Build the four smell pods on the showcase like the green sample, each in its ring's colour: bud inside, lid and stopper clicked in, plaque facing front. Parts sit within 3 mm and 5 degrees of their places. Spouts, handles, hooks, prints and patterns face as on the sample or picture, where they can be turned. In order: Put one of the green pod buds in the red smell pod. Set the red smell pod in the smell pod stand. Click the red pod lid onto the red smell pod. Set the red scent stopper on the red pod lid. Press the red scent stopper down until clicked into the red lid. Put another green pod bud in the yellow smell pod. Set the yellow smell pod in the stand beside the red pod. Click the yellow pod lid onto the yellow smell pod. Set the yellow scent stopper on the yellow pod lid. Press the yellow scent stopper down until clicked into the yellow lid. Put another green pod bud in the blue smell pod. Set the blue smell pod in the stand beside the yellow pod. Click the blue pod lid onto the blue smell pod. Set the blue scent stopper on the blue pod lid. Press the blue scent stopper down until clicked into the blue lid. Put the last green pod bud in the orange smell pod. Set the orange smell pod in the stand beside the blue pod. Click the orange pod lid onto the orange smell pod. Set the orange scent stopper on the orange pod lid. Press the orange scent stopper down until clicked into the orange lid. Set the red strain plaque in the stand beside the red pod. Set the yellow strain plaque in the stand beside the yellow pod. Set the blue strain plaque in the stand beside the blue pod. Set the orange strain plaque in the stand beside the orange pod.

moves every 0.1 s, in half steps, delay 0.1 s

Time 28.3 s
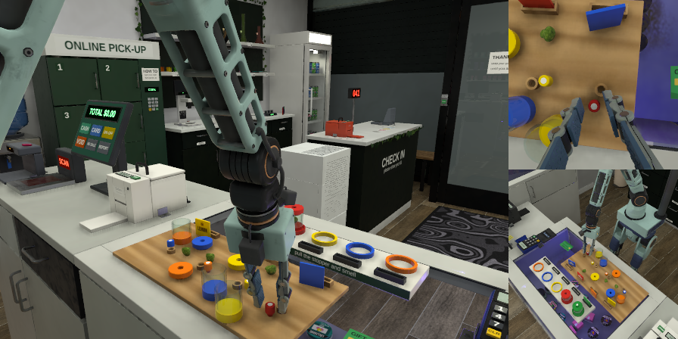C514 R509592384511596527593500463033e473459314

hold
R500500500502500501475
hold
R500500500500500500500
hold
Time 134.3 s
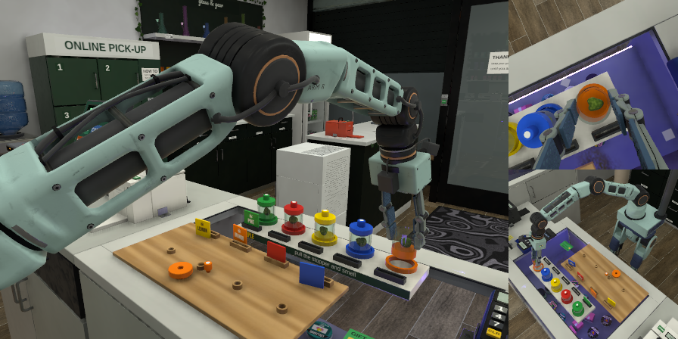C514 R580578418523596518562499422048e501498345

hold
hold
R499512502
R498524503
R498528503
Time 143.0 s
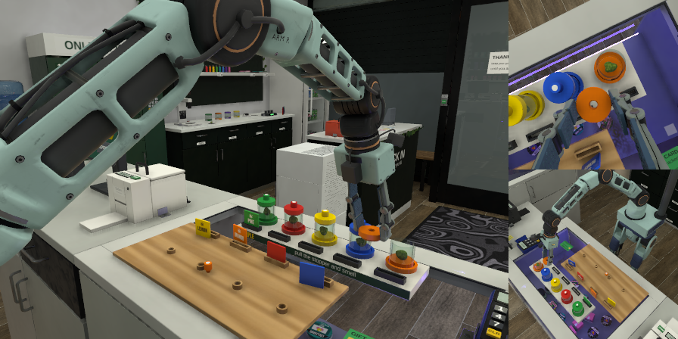C514 R568573419522596518563500422051e496489343

R564496502
R541500501
R518500501
hold
R500500500
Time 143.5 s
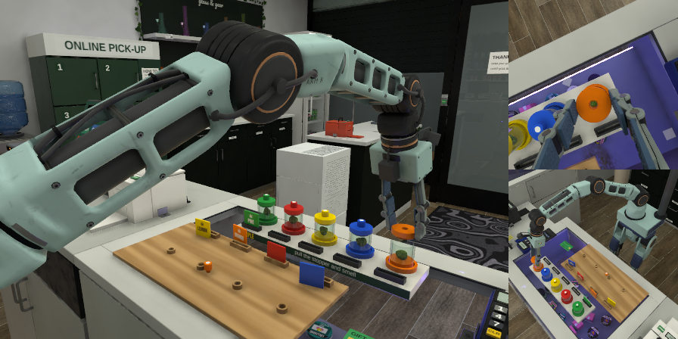C514 R580572419523596518563500422051e501497345

hold
R500502500
R500512500
R500524500
R500526500
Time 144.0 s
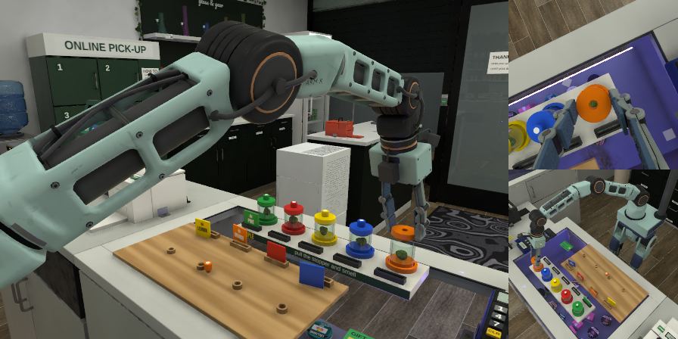C514 R580575419523596518562500422051e501498345

R500524500
R500526500
R500530500
R498540499
R498548499
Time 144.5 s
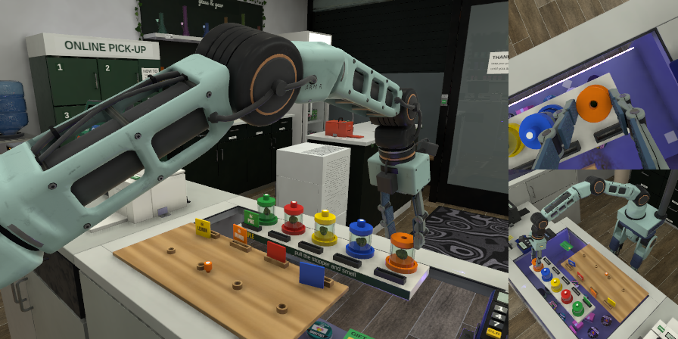C514 R580578419524595519562500422051e501498345

R500548500
R500546500
R500532500
R500518500
R500504500
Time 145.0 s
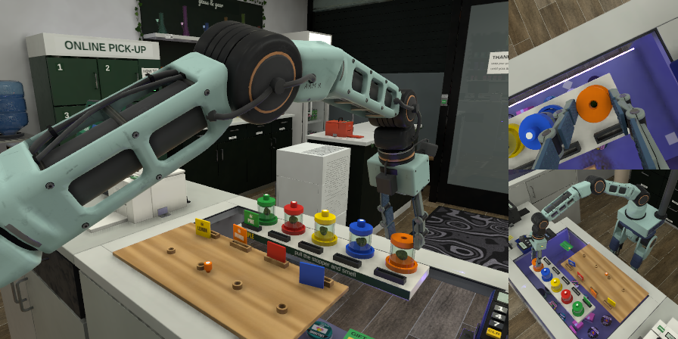C514 R580578419524595519562500422051e501498345

R500494500
R500492500
hold
hold
R500498500
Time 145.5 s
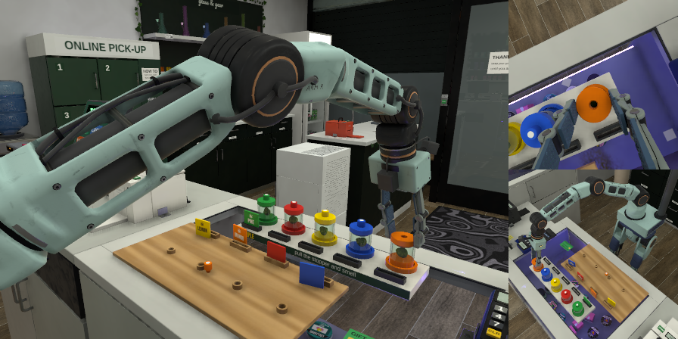C514 R580577419523596518562500422051e501498346

hold
hold
hold
R498498499
hold
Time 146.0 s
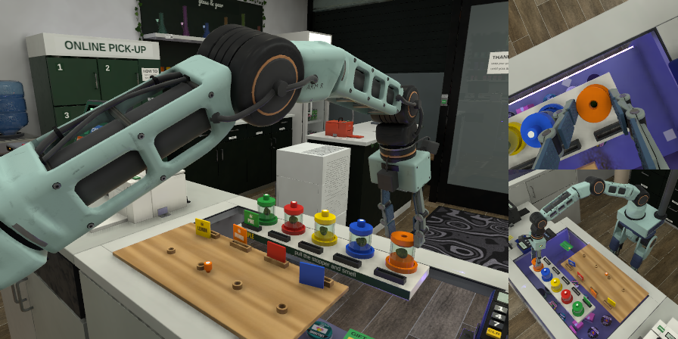C514 R580577419523596518562500422051e501498345

hold
hold
hold
hold
R501506498
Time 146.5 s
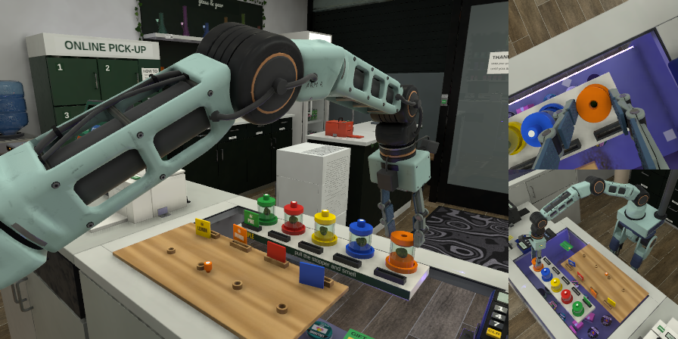C514 R580577419523596518562500422051e501498345

R501510498500500500515
hold
R500502500
hold
R500498500
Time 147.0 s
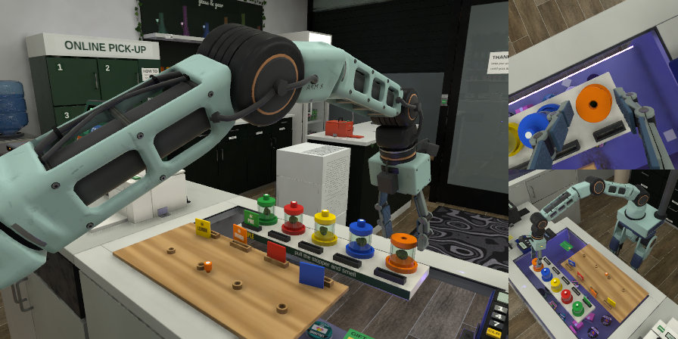C514 R580578419523596518562500422066e501498345

R499486502
R493474500
R467470501500498500500
R436474501500494500500e472440476
R410484502500488500500
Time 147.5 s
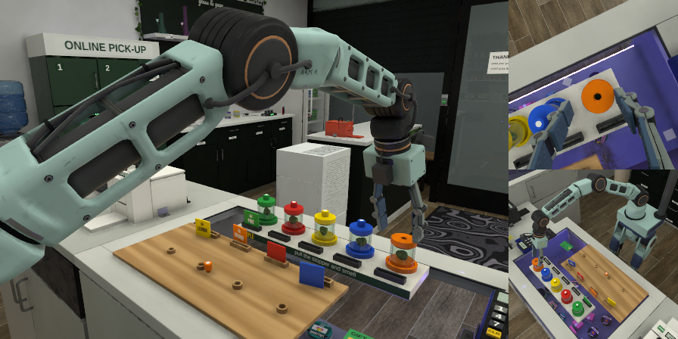C514 R573572419523595519564500423066e497490343

R394496501499484502467
R388506500499484502500
R387510502499482502500
R385512501499482502500
R388512500499482502500
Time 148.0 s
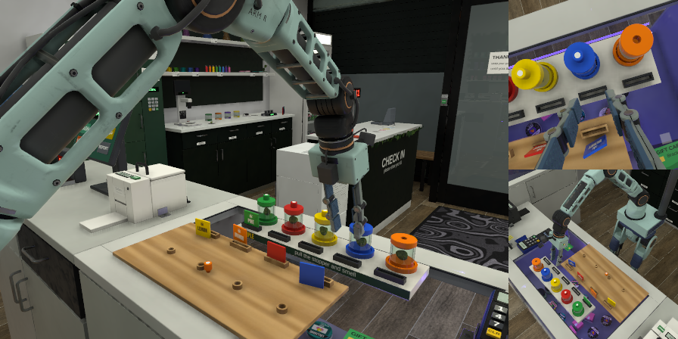C514 R544574419520595522575499434033e484473336

R390512501499482502500
R391512502499484502500
R389514503499484502500
R389512503499482502500
R392512500499482502500
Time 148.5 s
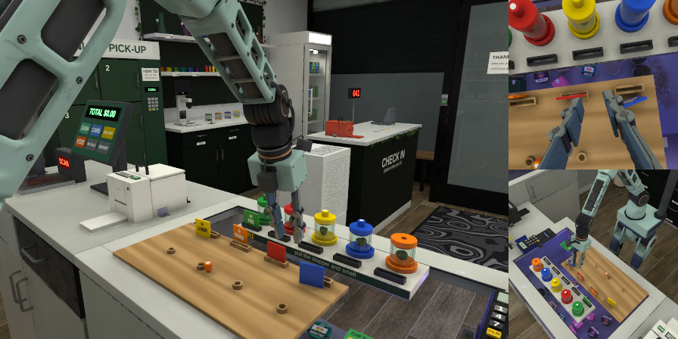C514 R514577420516596525585499447033e472464334

R390512501499482502500
R390514501499482502500
R394514501499484502500
R397520501501484503500e477490503
R408526501501484503500e484496507
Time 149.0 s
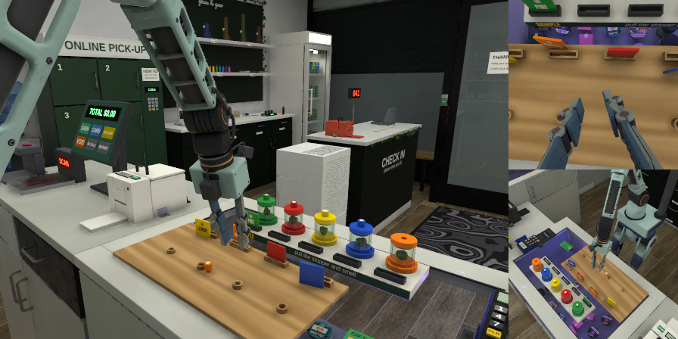C514 R484581420512596527592500461033e462460333

R439528501499488502500e493502512
R467526501
R488516500500498500500
hold
hold
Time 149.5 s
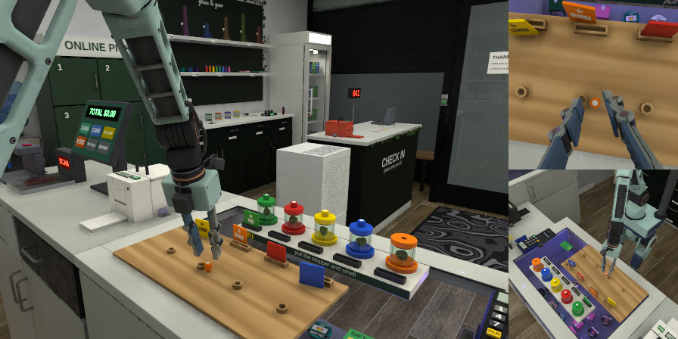C514 R475586420510596527594499466033e460460336

hold
R500500500
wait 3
R501508503
R501518503
R501524503499498502500
R502526501
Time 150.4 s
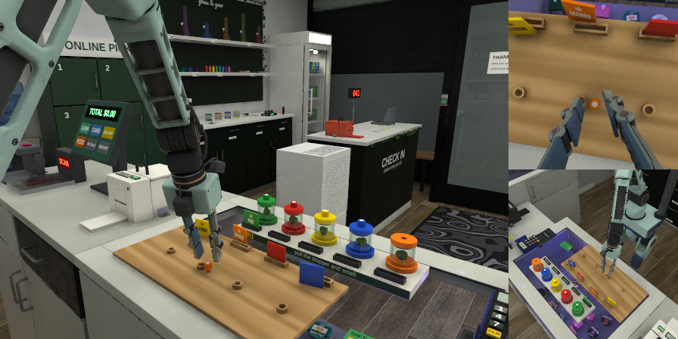C514 R475589420510596527594500466033e461462338

R503522499
R498516499502500501500
hold
hold
hold
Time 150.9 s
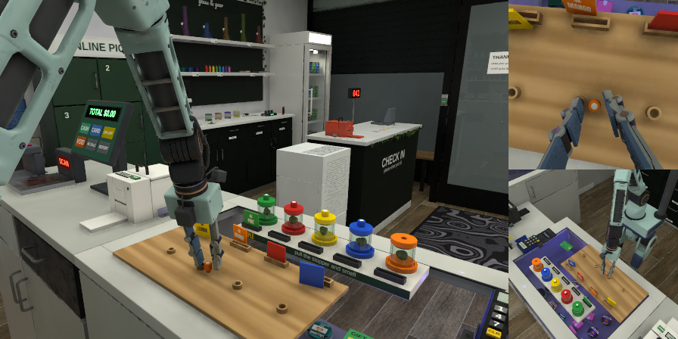C514 R476593420509596528594501467033e463463340

R500500500500500500475
hold
hold
hold
hold
hold
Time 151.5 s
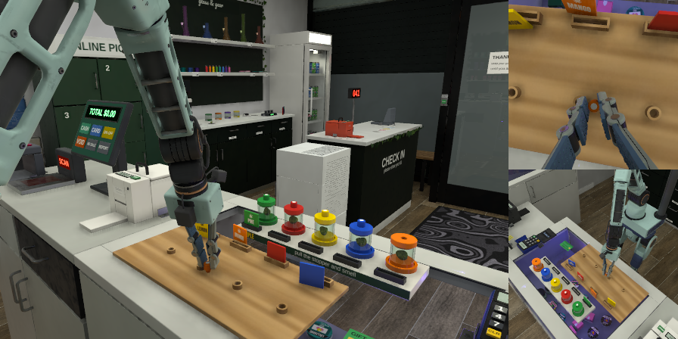C514 R476593420509596528594501467016e463463340

hold
hold
R502486501
R507472500
R529462499500504500500
R556458501500510500500
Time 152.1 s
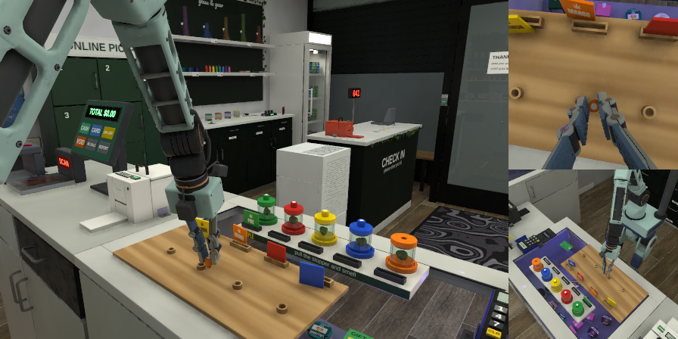C514 R478588420509596528594501466016e463462336

R584460499500514500500
R600470500500516500500
R608478500500516500500
R612480500499516497500
R610482499499518497500
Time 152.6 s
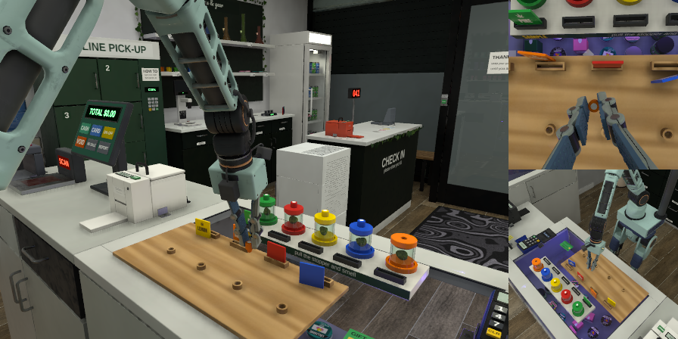C514 R504579420513596526588501453016e470464333

R610482499501518498500
R610482499501518498500
R610482499501516498500
R608482500501516498500
R608482500501518498500e544534508
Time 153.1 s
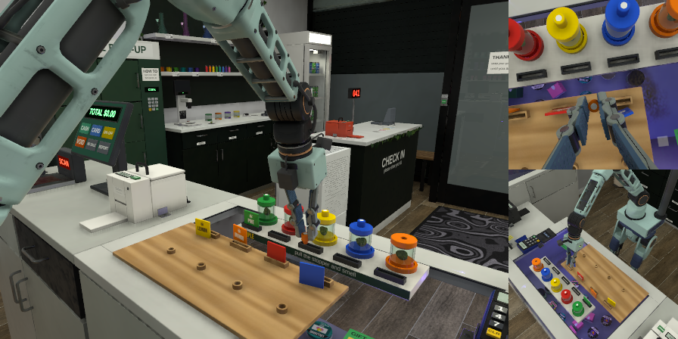C514 R532575420517596523581501441016e479469334

R610482499499518497500
R609482498499516497500
R610482499501516498500
R609484498501516498500
R605484500501516498500
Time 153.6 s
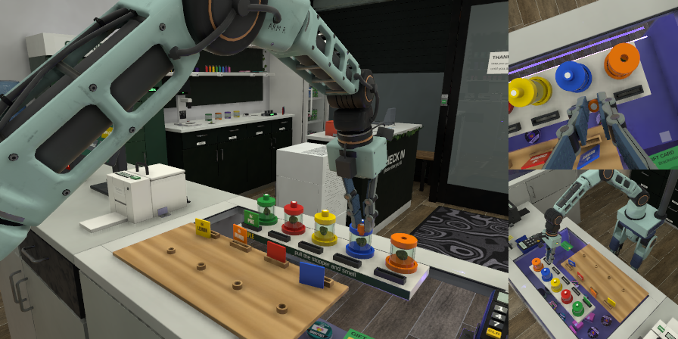C514 R564570419520596520569500428016e494484340

R595488501499516497500
R570494500499512497500
R546498502501508498500
R521498501
hold
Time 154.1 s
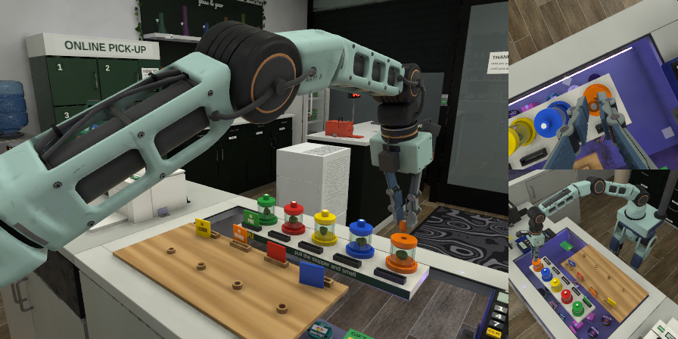C514 R580568419522596518562500422016e501498346

hold
R500508500
R500520500
R500524500
R500520500
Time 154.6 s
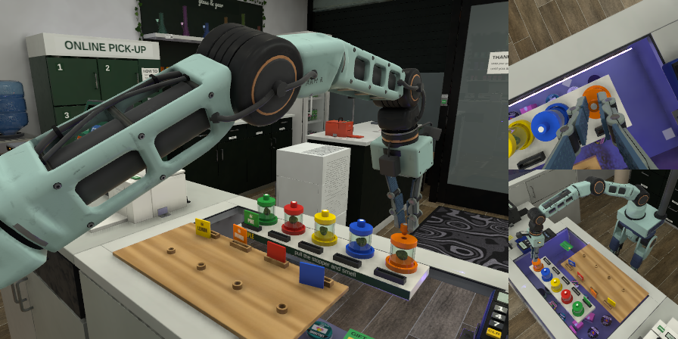C514 R580571419523596518562500422016e501498346

R500514500
R500512500500500500513
R500508500
hold
hold
